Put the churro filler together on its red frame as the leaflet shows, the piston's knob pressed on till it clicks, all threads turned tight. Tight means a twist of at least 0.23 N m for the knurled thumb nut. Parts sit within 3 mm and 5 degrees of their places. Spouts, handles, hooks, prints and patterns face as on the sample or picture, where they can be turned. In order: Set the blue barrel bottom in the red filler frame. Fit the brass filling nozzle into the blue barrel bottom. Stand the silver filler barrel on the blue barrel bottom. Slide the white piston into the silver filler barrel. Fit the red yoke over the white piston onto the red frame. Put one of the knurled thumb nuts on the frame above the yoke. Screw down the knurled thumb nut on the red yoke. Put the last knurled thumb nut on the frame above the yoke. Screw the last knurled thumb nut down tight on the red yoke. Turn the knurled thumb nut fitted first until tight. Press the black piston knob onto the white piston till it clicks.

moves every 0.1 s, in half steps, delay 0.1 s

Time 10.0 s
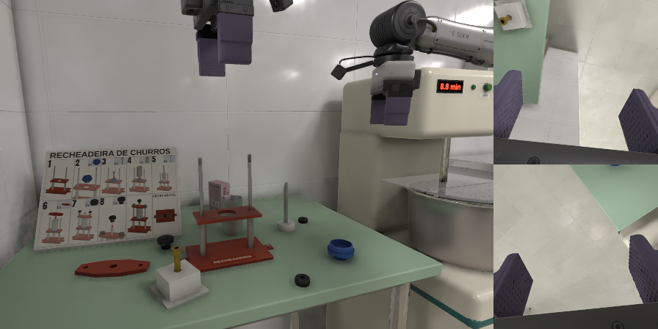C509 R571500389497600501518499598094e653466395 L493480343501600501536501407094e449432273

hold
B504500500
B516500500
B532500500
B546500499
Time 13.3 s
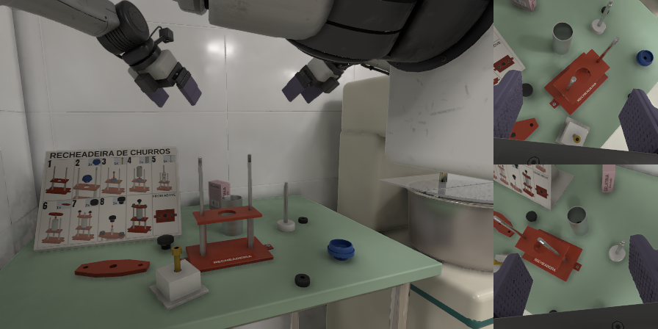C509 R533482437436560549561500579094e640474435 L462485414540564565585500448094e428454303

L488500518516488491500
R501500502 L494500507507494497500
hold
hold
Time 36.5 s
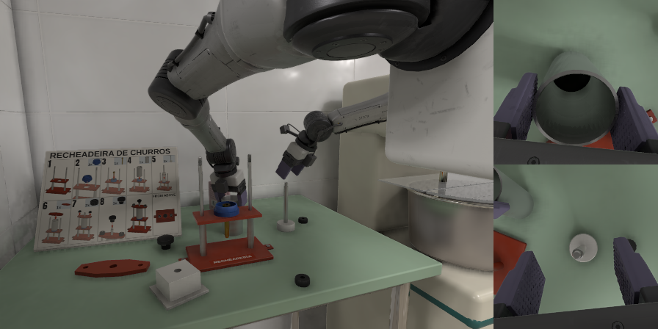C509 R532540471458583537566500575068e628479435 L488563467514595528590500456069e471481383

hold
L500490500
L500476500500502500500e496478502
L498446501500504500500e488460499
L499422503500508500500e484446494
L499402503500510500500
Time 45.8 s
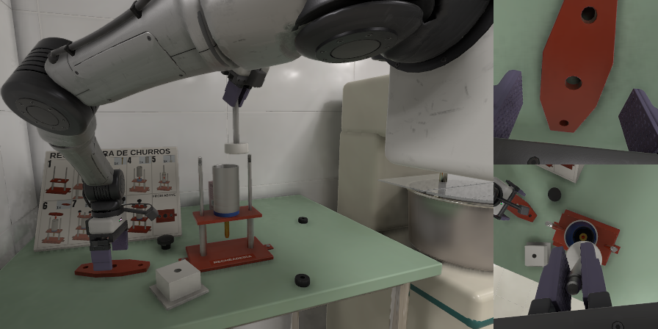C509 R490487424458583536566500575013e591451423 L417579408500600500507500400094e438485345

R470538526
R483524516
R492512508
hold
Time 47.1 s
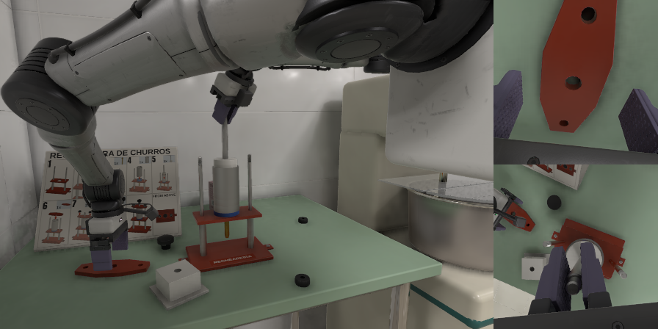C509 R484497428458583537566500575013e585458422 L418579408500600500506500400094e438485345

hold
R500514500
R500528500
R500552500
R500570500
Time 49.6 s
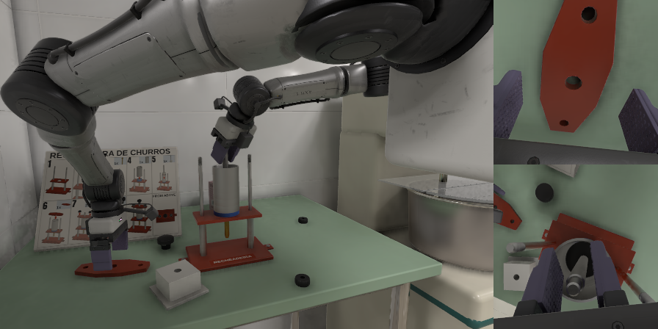C509 R484521428458583537566500575034e584471422 L417579408500600500507500400094e437486345

R551480458 L502530504
R568484450500502500500 L501530502
R576496454501506502500 L500522500
R578520468501514502500 L500512500501500502477
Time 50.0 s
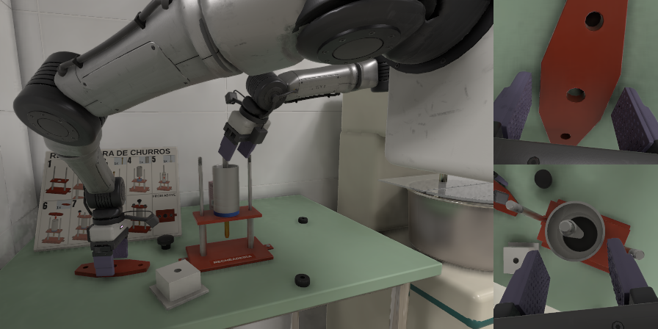C509 R494518420458583537566500575057e591468426 L417585408500600500506499400078e439490347

R576550488501522502500
R573572507503528503500e540534515
R571578523503530503500
R564574542503530503500
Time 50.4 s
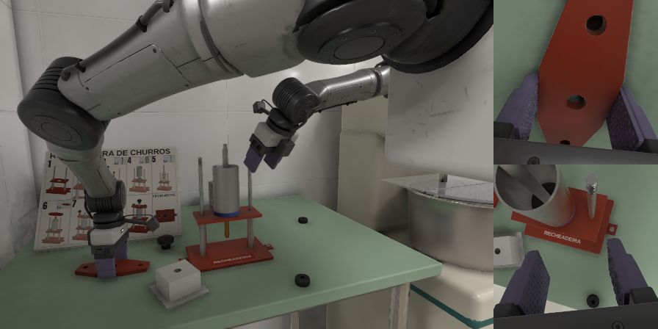C509 R510527417462581544576500565057e600472430 L417586408500600500506500400065e440491347

R556570563505530502500
R549562577505530502500
R545556587505532502500
R544554594505532502500e532528503 L500494500
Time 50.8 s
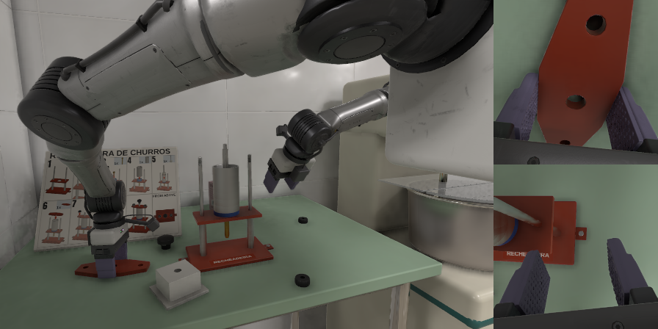C509 R522541429471579554588500547057e609481432 L417586408499600500506500400065e440491347

R542552595505530502500e522524501 L502484499
R542552595505530502500 L510464498
R541552593505530502500 L524444496499498498500
R543554593507530501500 L541426493499496498500
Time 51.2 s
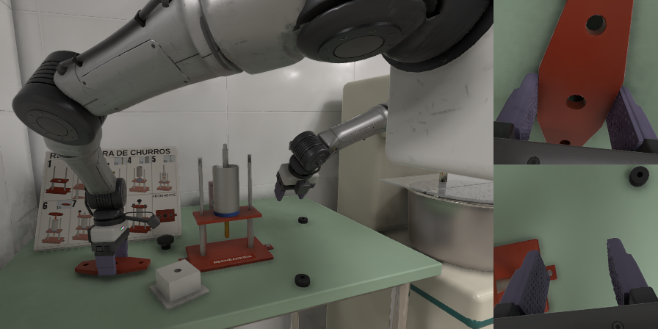C509 R531552449483576562597500526057e614487432 L418583408499600500506500400065e439488346

R544554594506532499500 L557418490500494500500
R543552593506532499500 L568416485500492500500
R542552591504530500500e486530489 L571418486500492500500
R541550589504530500500 L572418486499494498500
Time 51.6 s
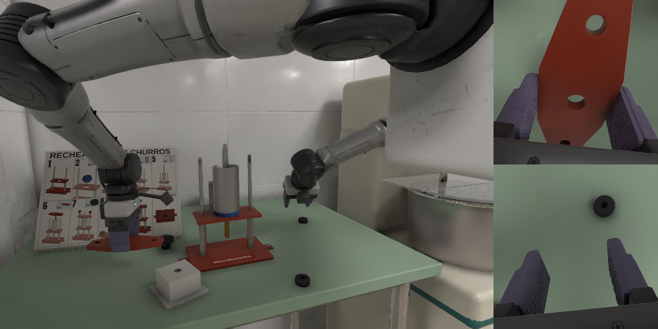C509 R540564468498574568600500504057e615495430 L429567406499600500510500400065e433476338

R538546582506528499500 L572418486499494498500
R528538564504522500500 L572418486500492500500
R519526544504514500500 L572418484500492500500
R509512525 L572418486499492498500
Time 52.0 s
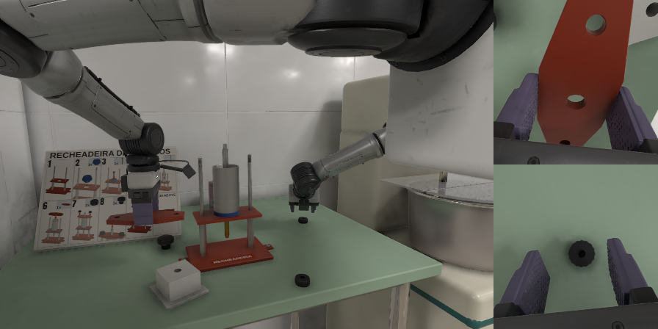C509 R549574485512571569599500484057e610502427 L444550403499600500515500401065e431467331

R502504510500502500500 L572416486499494498500
R498500501 L572418490500494500500
L568420496500492500500
L567422512499492498500e513458525
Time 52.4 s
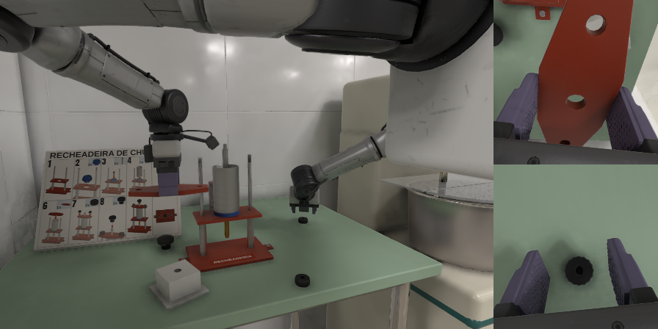C509 R550575488514571569598500481057e609503426 L459534399499600500520500402065e430460328

L560424533499492498500e519458542
L553426551500494500500e524462555
L548428564500494500500e531464565
L548430570500492500500e537462569
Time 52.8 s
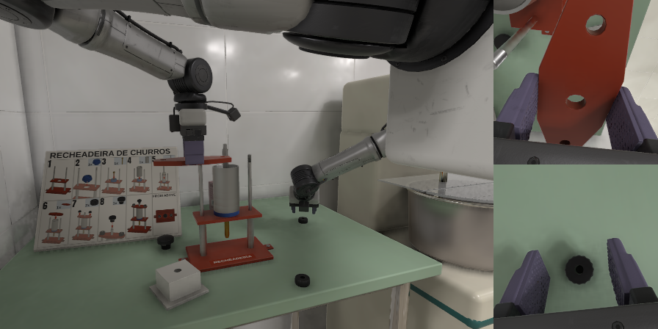C509 R550575488514571569598500481057e609503426 L472518405500600500525500403065e434452335

L547430573500492500500e541462569
L543440568500494500500e543464564
L539458559500494500500
L531486545
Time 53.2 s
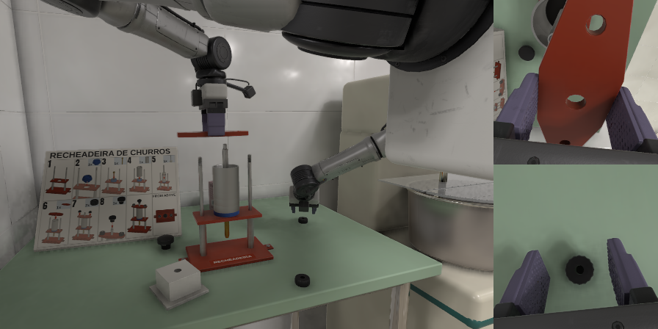C509 R550575488514571569598500481057e609503426 L481504419500600500530500405065e442445349

L520520531500498500500
L509538516
L502536505
L500522500
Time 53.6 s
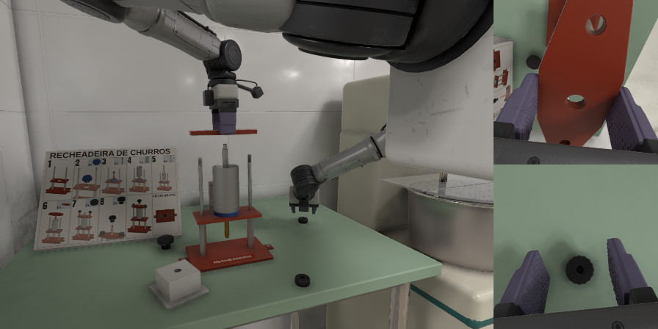C509 R550575488514571569598500481057e609503426 L486506426500600499532499405065e447445357

L500510500
L500502500
hold
hold
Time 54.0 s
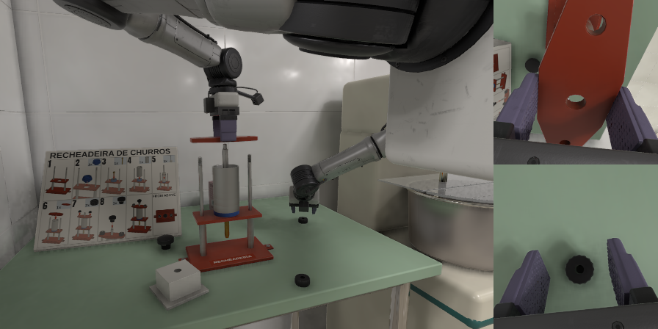C509 R550575488514571569598500481057e609503426 L486509426500600500532500405065e447447357

hold
L500502500
L500506500500498500500
L500512500
L500516500
L500514500
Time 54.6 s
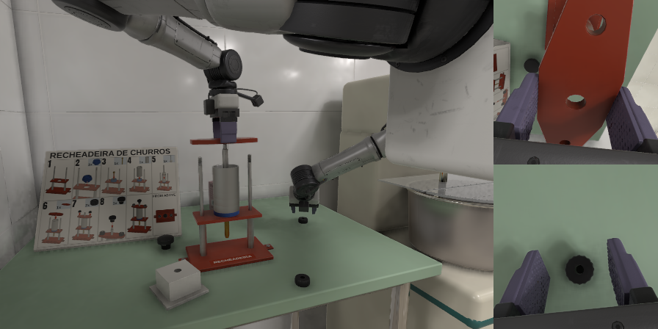C509 R550575488514571569598500481057e609503426 L486511426500600500533500406065e447448357

L500510500
hold
hold
hold
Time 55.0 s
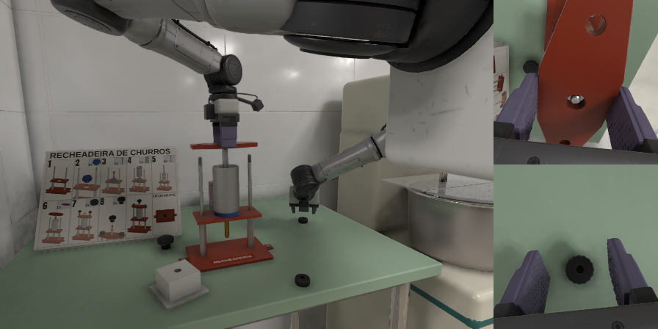C509 R550575488514571569598500481057e609503426 L486513426500600500533500406065e447449358

L498500501
hold
L500504500
L500506500
L500510500
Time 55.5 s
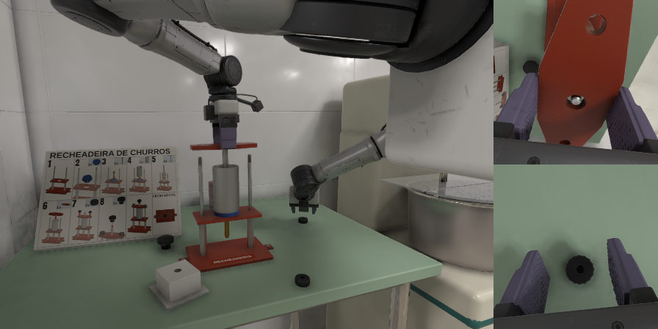C509 R550575488514571569598500481057e609503426 L486514426500600500533500406065e446449358

L501510502
L501510502
L500508500
L500510500
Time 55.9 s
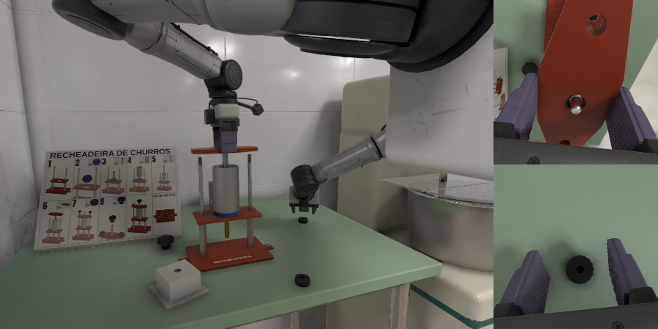C509 R550575488514571569598500481057e609503426 L486516427500600500533500406065e447450358

L500510500
L500510500
L500510500
L500510500
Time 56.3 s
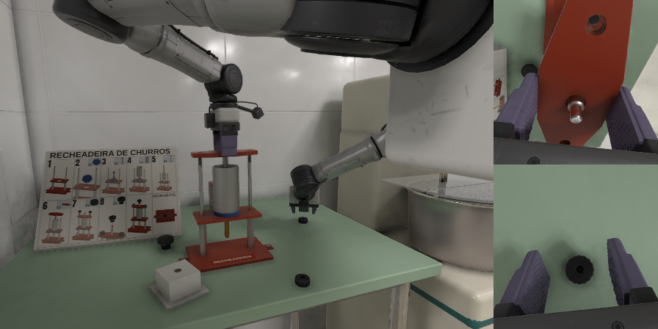C509 R550575488514571569598500481057e609503426 L486519427500600500533500406065e446452359

L499512498500500500500
L497512499
L497512499e500500500
L497510499e504496505
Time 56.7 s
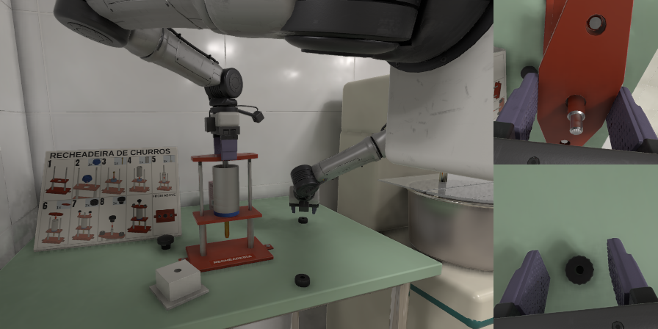C509 R550575488514571569598500481057e609503426 L487521427500600500532500405065e446453359

L499510498e501502502
L499510498e502504504
L499510498
L497510499
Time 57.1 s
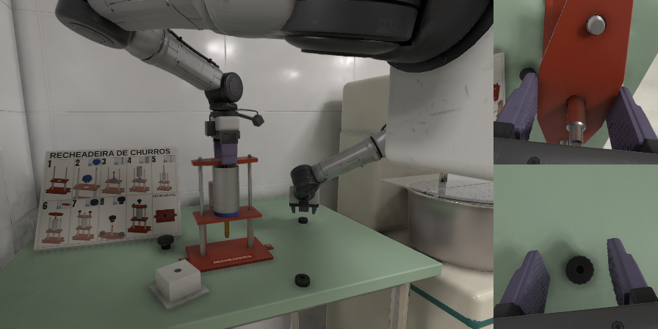C509 R550575488514571569598500481057e609503426 L487524427500600500532500405065e447453359

L497512499
L499512498
L499512498
hold
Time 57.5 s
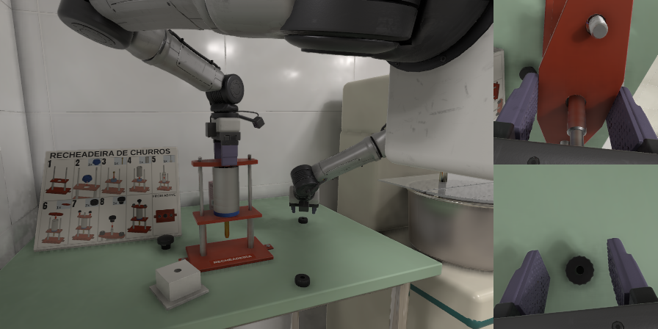C509 R550575488514571569598500481057e609503426 L487524427498600500533500406065e447453360

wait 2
L499514498501500497500
L500518500
L497522499
L497520499
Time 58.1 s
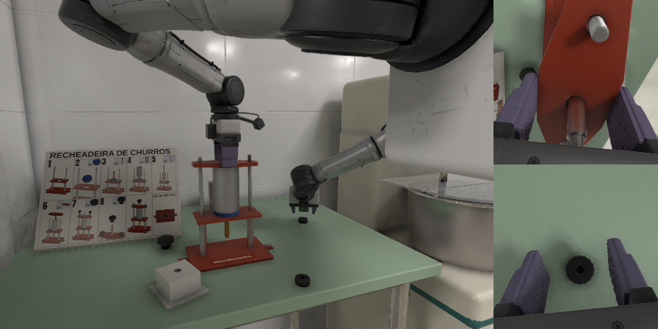C509 R550575488514571569598500481057e609503426 L487525427499600500532500405065e447454360

L497524497
L499526498
L500500500500500500500
L500500500501500502500
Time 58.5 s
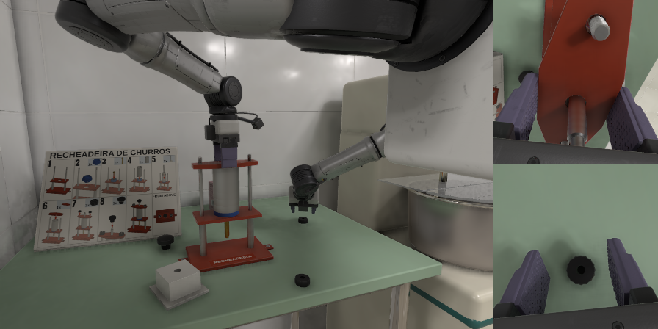C509 R550575488513571569598500481057e609503426 L487526427501600500532500405065e447455360

hold
hold
L500500500
hold
L500500500499500503510
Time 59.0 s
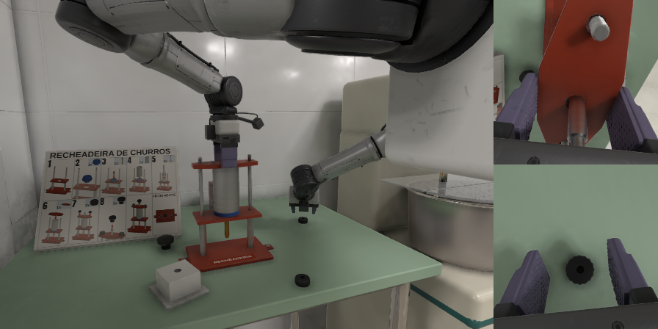C509 R550575488514571569598500481057e609503426 L487526427500600501532500405065e447455360

L498500501499500503509
L500500500
hold
L500498500
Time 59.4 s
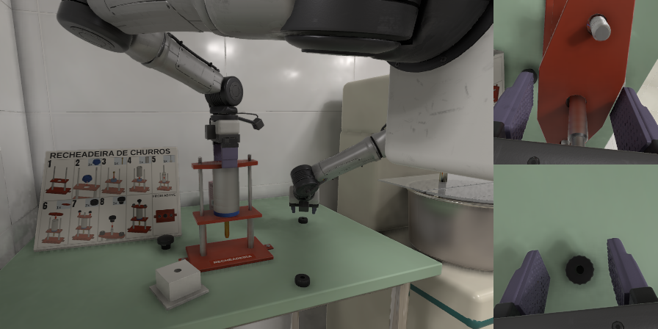C509 R550575488514571569598500481057e609503426 L486526427499600500532500405075e447454360

L500486500500502500500
L502470499500508500500
L508452494500514500500
L518450486498520501500
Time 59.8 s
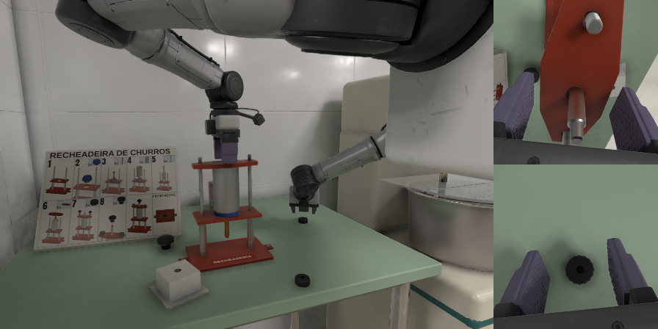C509 R550575488514571569598500481057e609503426 L487521427499600500529500404074e447453359

L537468470498524501500
L555496456500526500500e500486496
L571520443500526500500e503494503
L579534437500526500484e507502510
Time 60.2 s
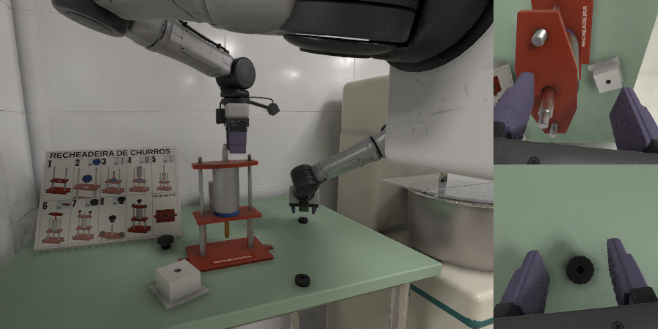C509 R550575488514571569598500481057e609503426 L495517420499600500512500401074e447449358

L582540433499526498500e513508519
L580540434499526498500
L583540435500526500500
L583542435500524500500
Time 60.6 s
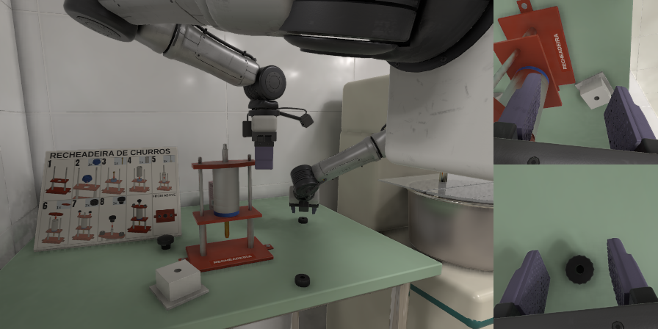C509 R550575488514571569598500481057e609503426 L512525406499600500493500400058e449450361

L579544437500524500500
L567550444500524500500
R500500500 L551566458499522498500e534536542
L534582474499518498500
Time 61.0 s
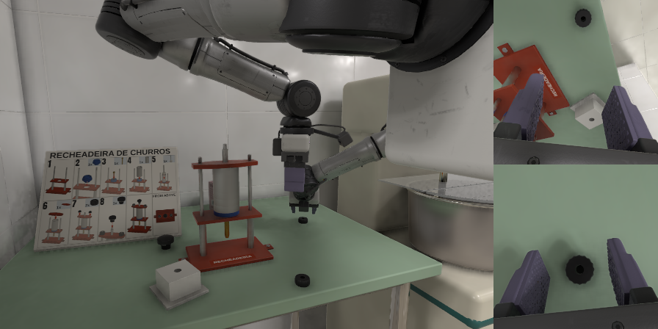C509 R550575488514571569598500481057e609503426 L528535393498600501476500403058e456455370

L517598488498516501500
L505608496500514500500
L500612500500512500500e503602503
L500608500500512500500e501610493
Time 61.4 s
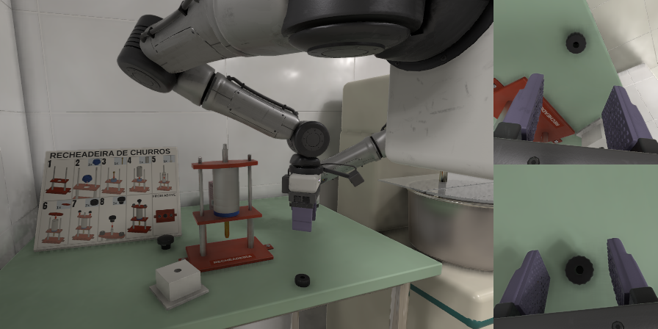C509 R550575488514571569598500481057e609503426 L531556391499600500465500406058e461468376

L499602498500512500500e500604485
L498586501502510499500
L498562501502506499500
L500536500500504500500
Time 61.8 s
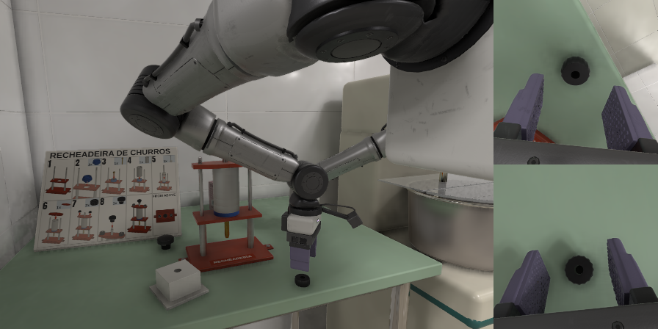C509 R550575488514571569598500481057e609503426 L531576391499600500458500409058e461489374

L500516500
hold
hold
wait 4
L500506500500500500487
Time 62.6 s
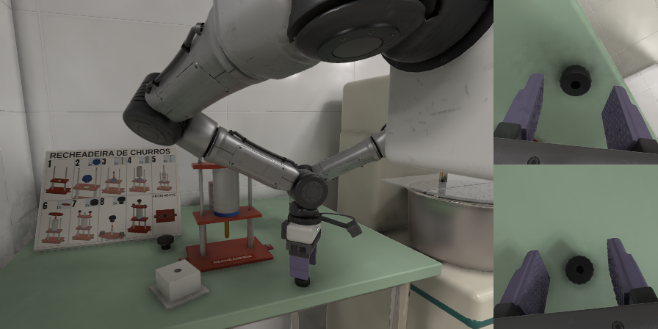C509 R550575488514571569598500481057e609503426 L531579391499600500457500410058e462492374

L500516500
L500528500
L498532501e500530489
L498526501e495532485
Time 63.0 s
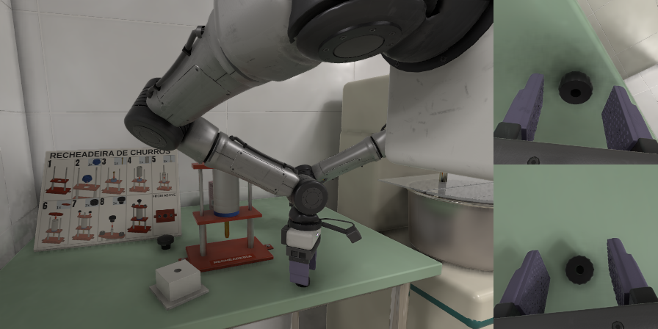C509 R550575488514571569598500481057e609503426 L531583391499600500457500410055e463494374

L499516498e495528485
hold
L500502500502502499500
hold
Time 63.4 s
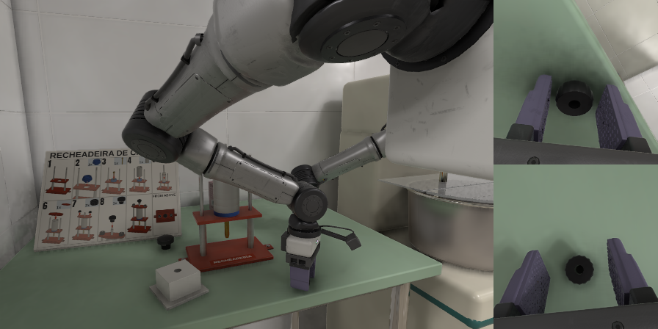C509 R550575488514571569598500481057e609503426 L531586391499600500456500410045e462499372

L500500500500500500478
hold
hold
hold
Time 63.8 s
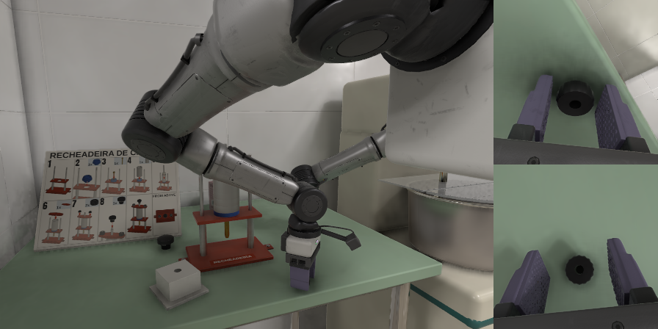C509 R550575488514571569598500481057e609503426 L531586391499600501456500410039e462500371

hold
hold
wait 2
L500488500500498500500
L499472498500494500500
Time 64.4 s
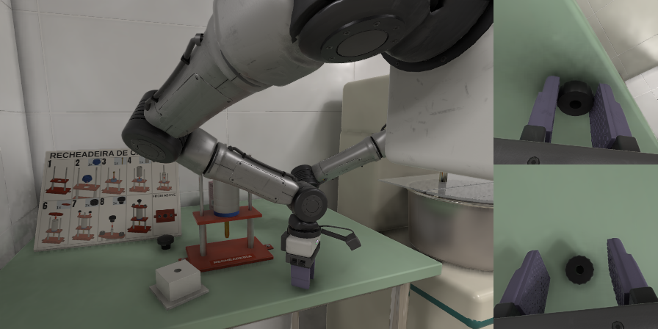C509 R550575488514571569598500481057e609503426 L531586391499600501456500410032e462500371

L500444500500488500500
L498422501500482500500e483456501
L498404501500480500500e481444502
L498394501500478500500e479442498
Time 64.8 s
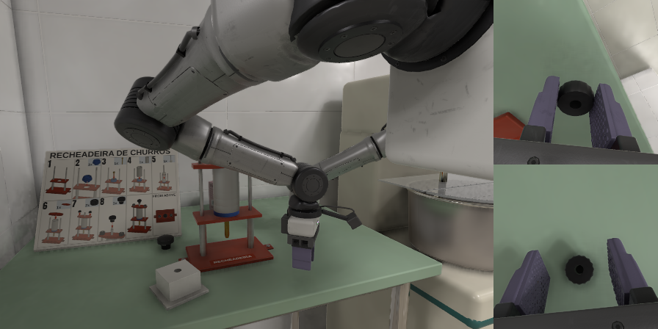C509 R550575488514571569598500481057e609503426 L531573391499600501465500406032e460494371

L500390500498476501500e482438499
L499392503498476501500
L492396512500476500500
L484406522500478500500
